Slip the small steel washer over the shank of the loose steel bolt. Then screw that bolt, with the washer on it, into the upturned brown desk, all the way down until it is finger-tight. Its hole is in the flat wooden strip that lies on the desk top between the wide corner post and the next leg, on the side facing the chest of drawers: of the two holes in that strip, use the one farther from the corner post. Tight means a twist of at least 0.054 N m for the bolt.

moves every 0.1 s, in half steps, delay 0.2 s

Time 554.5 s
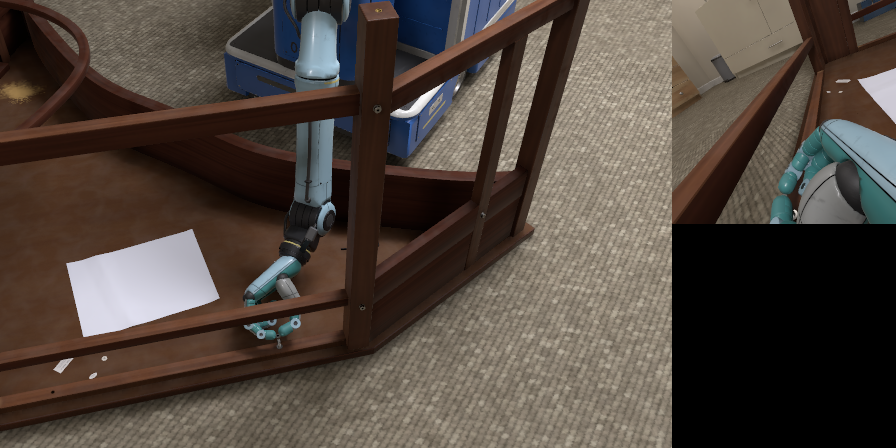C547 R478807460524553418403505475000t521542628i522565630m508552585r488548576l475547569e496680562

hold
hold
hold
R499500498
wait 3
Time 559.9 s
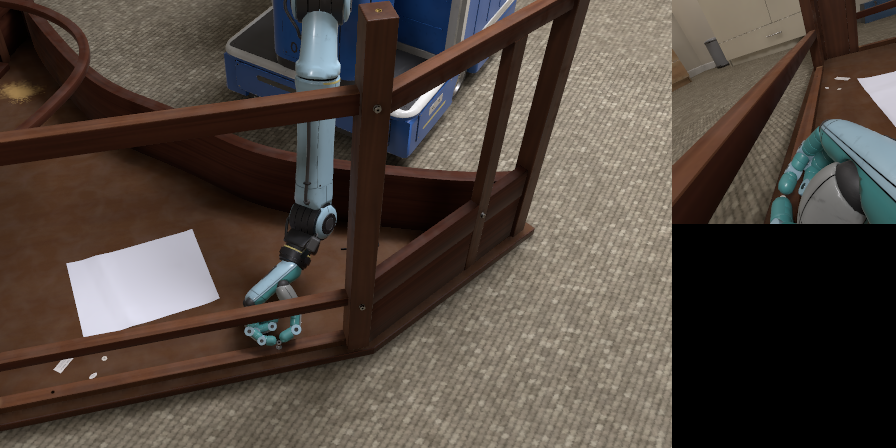C547 R477811459523563426403505475000t521540628i522564630m508552585r488549576l474547569e496679560

R504500502508484514500t499498500m500500503r500500502l500499501
R502500499512466516500t499500500
R499498496514450512500t500502500r500499502l501500502
R496498495513438510500t500502500i500501500m499500501l501500501
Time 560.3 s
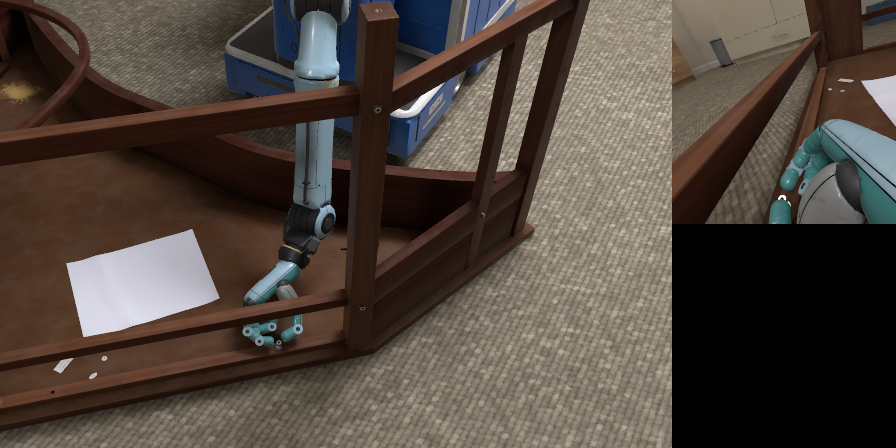C547 R478811460523565428404503471006t521537628i522570630m508552586r488548577l474547569e496679559

R495498497511432507500
R495498497508432507500
R494500499505434503500
R494502502504446502500
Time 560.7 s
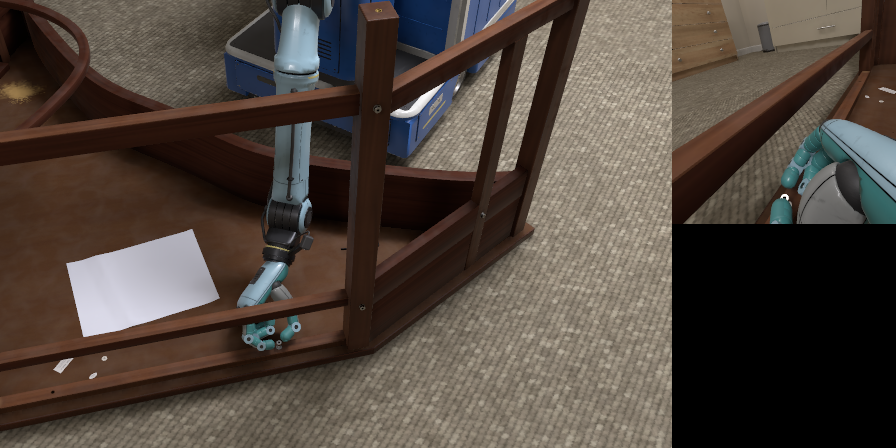C547 R479811459539572443418499443005t521539628i521572630m507551588r489547579l475547571e487676560

R494502502503460500500
R497502502502476499500
hold
hold
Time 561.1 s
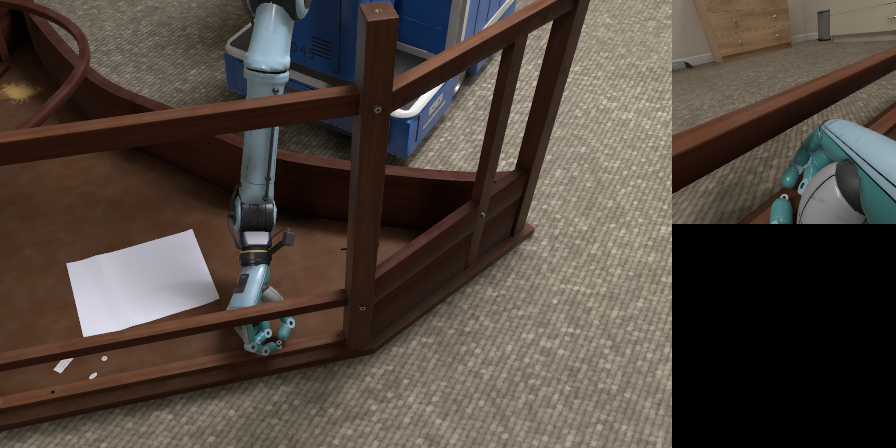C547 R479812460553575460441499420005t521539628i522572630m507552588r489547579l475546571e477677560

hold
hold
hold
R500498500t500504500i500496500
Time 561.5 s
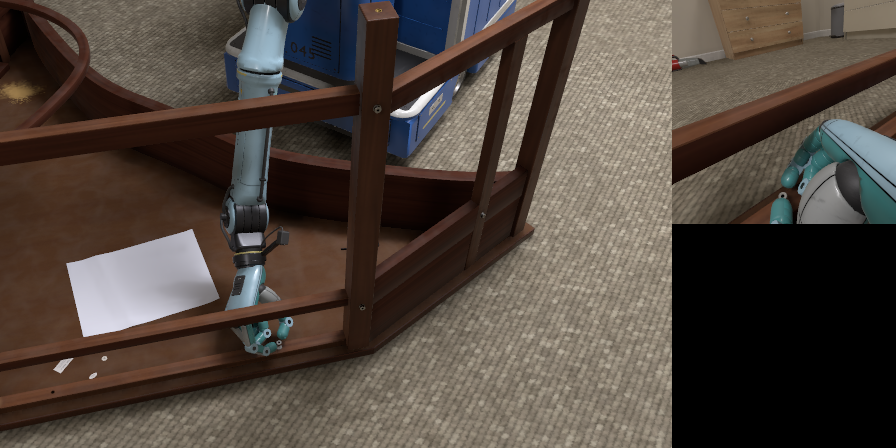C547 R478812460556574463445500417005t521539628i522572630m507552588r489547579l475546571e475678560

R500498500500502500500t500505500i500495500
Ri500495500
Rt500504500i501495500
Rt500498500i501495500
R500500500500504500500t500498499i501494499
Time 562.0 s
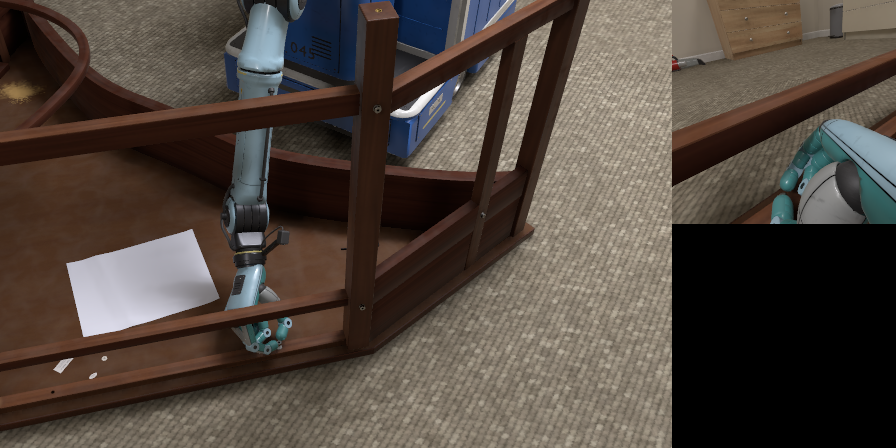C547 R478811460556574462444500417000t521543629i522568630m507551588r489547579l475546571e475677560

R500500500500518500500t500503498i500498498
R502502503500536500500t501509496i501494496m500501497r500501497l500500498e539494510
R504500505500550500500t502513494i502491493m500500496r500500496l500500497e558496518
R505500503500558500500t502513493i502489493l501500497
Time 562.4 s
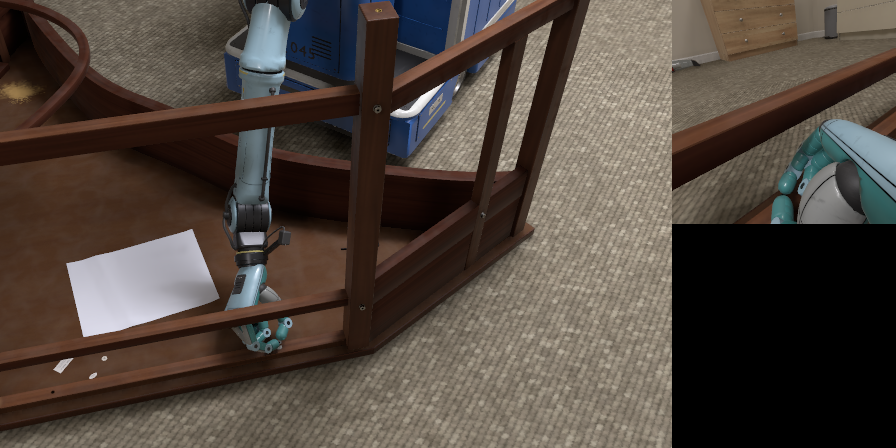C547 R478811460554574460440500420000t520542628i522565630m507551588r489547579l475546571e476677560

R505500503500560500500t502513494i502488493m500500496r500500497l501501497
R505500503501560502500m500500496r500500497l501501497e572498497
R507500502501562502500m500500496r500500497l500501497
R507500502501564502500m500500496r499500497l500500497
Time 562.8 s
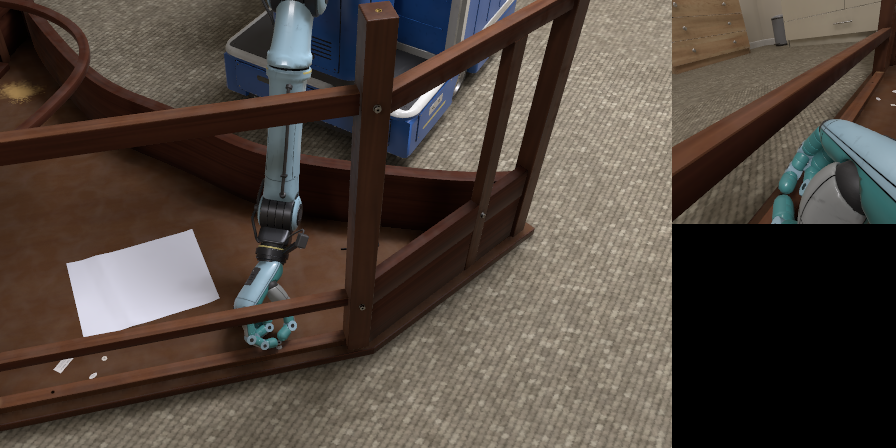C547 R478811460538574444418500443000t520543628i523565630m507552582r489548574l475547566e486676562

R507500499501568502500t502514493m500500496r499501497
R507500499501568502500m501500497r500501497l500501497
R507500499501566502500m500501497r500501497
R507500499501554502500
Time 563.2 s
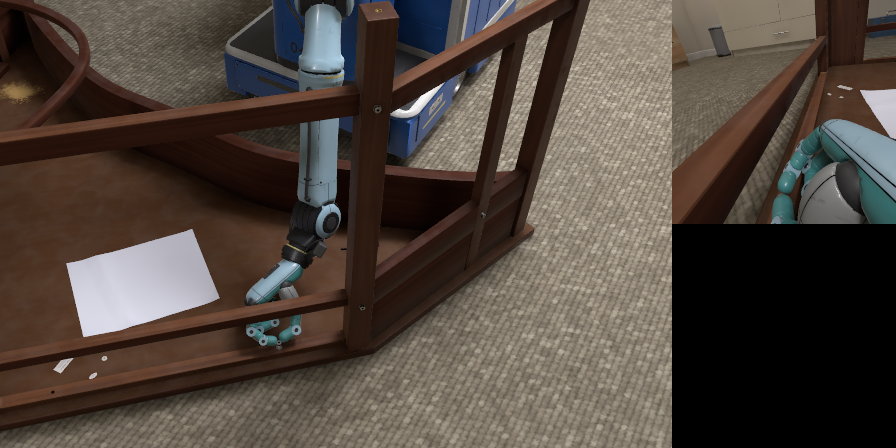C547 R478811460516574435403500477000t520543628i523565630m507552577r488548570l475548563e498676559

R504500499501534502500m500502499r499502499l500501499
hold
hold
Rr500502499
